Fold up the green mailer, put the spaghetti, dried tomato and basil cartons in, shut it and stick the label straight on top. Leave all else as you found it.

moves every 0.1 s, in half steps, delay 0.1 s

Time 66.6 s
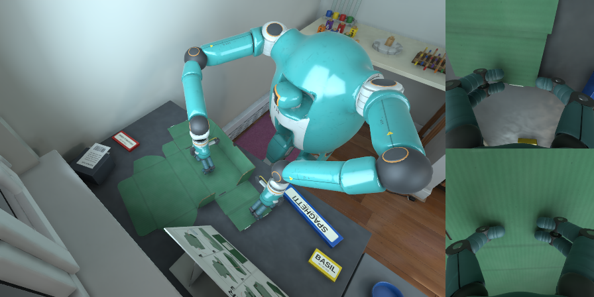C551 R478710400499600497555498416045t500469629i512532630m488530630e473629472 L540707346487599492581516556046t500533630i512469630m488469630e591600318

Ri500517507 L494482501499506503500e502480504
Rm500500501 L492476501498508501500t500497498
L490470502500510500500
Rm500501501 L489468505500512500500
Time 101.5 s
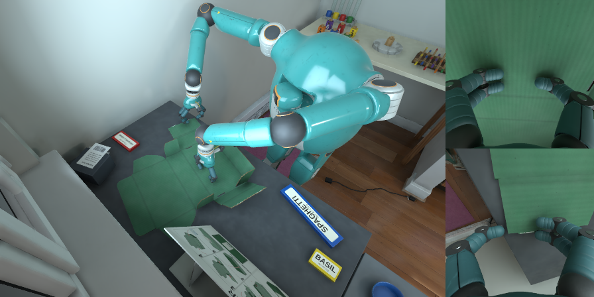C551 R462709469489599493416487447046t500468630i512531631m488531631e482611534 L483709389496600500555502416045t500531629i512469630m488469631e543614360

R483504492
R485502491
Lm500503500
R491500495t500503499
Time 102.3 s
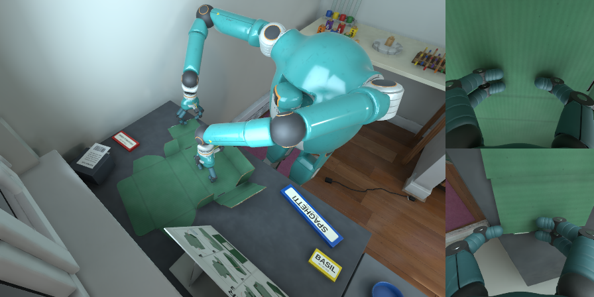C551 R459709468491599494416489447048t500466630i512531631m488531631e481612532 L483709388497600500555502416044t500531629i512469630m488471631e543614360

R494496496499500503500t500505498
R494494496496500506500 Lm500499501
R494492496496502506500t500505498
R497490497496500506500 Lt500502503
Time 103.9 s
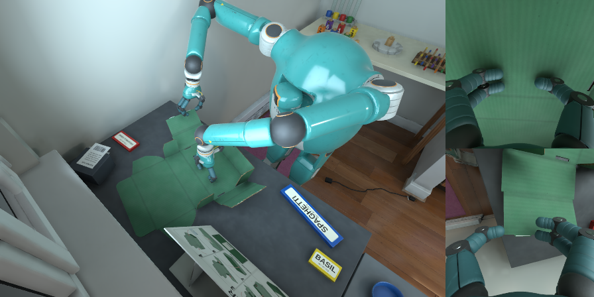C551 R463688462487598488429482432046t500468630i512531631m488531631e485603535 L483709388496600500555502417045t500531629i512468630m488469630e543615360

R498494490499498498500 Li500483507
R483522512500506500500 Lm500497501
R477540523500512500500t500503500
R479544522498512501500
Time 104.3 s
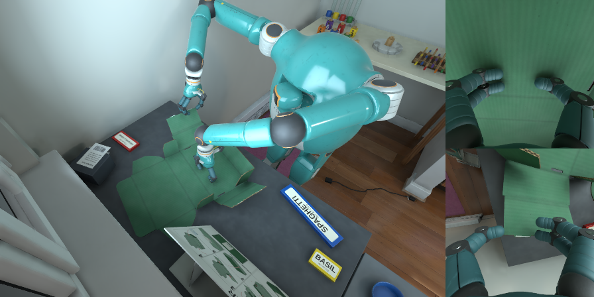C551 R464686460488598488430483431046t500468630i512531631m488531631e485602535 L483709388496600500555503417045t500531629i512468630m488469630e543615360

R483544521498512501500
R487542519500512500500
R493540518502512499500t500499500
R498534516500510500500t500498500
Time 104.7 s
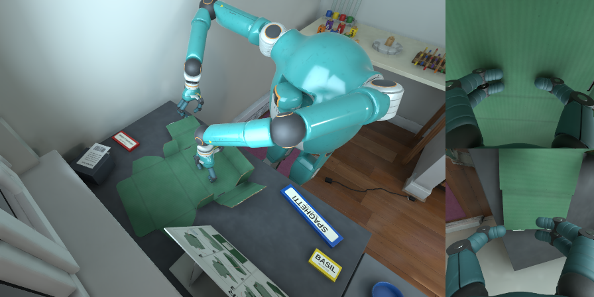C551 R461695465486598488424482437044t500470630i512531631m488531631e485605536 L483709388496600501555503417045t500531629i512468630m488469630e543615360

R509526516500496500500
R517518514500484500500
R512510508499486498500
Lt500501503
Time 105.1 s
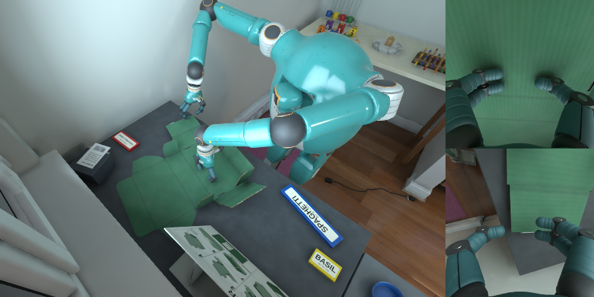C551 R463700468486598488425482436045t500469630i512531631m488531631e486606538 L483709388496600501555503417045t500531629i512468630m488469630e543615360

Li500484508
R495504498
R495506498501498502500
R492514497494494507500 Lm500498502
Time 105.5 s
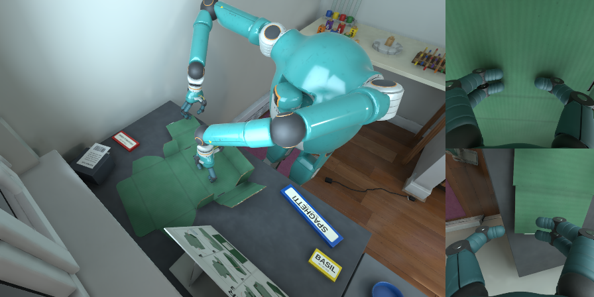C551 R464701469487598488427482434046t500469630i512531631m488531631e486606538 L483709388496600500555502417045t500531629i512468630m488469630e543615360

R488524497486492513500
R485528496483490516500
R486528493485490515500
R483518490491492509500 Li500484507
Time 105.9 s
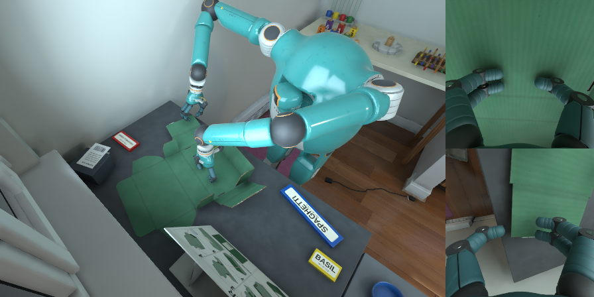C551 R462704468479596479433471432046t500469630i512531631m488531631e487607540 L483709388496600500555502417045t500531629i512468630m488469631e543615360

R479506487
R476498486498498501500
R480490485498494501500
R491470484498484501500
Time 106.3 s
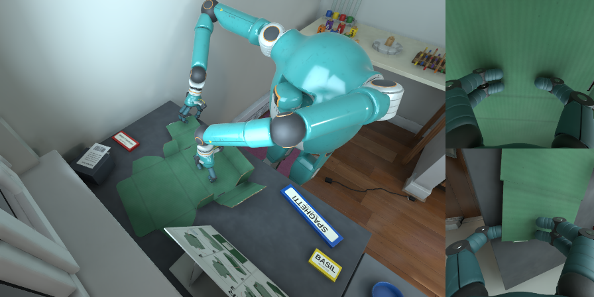C551 R459706466476594474437465431046t500468630i512531631m488531631e487609539 L483709388496600500555502417045t500531629i512468630m488469631e543615360

R503452483498472501500
R513446479502466499500
R515448474507464497500
R517454469508464494500e492482482
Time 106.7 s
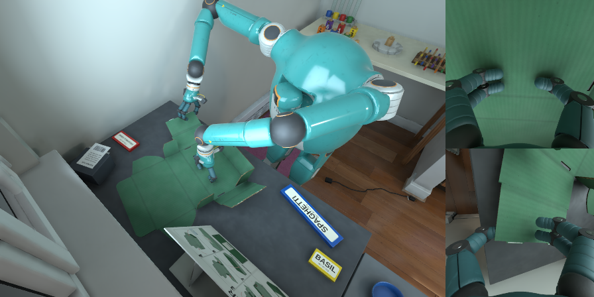C551 R460697462480593470450464421046t500468630i512531631m488531631e488605541 L483709388496600500555502417045t500531629i512468630m488469631e543615360

R519458465510462493500t500500499 Li500485508
R523460463509462496500
R526470464509462496500t500500499 Li500485507
R526472464508464499500 Lm500498501
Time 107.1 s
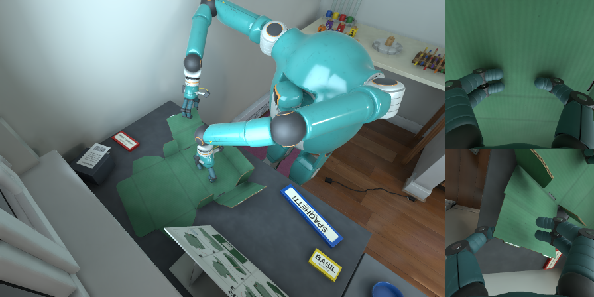C551 R465687455491596472473471408046t500468629i512531631m488531631e486601537 L483709388496600500555502417045t500531629i512468630m488469631e543615361

R525474463508464499500
R527476462506462499500
R527482462504462498500
R528484459504462498500t500501500 Lt500502502
